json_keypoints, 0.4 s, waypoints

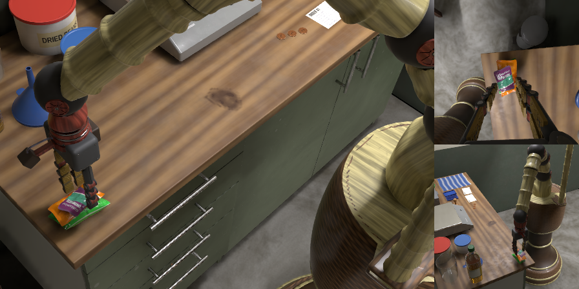R 494 451 77, 0 0 -100, 100 -5 0, 46. Camera -90 768 1032, 40 -48 -78, -71 -70 6
{"arm": {"points": [494.1, 451.4, 196.8, 461.0, 452.9, 76.8, 527.2, 449.9, 76.8]}}

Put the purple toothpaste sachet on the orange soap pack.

{"arm": {"points": [493.5, 449.4, 209.0, 453.8, 452.9, 88.6, 535.8, 449.2, 89.4]}}
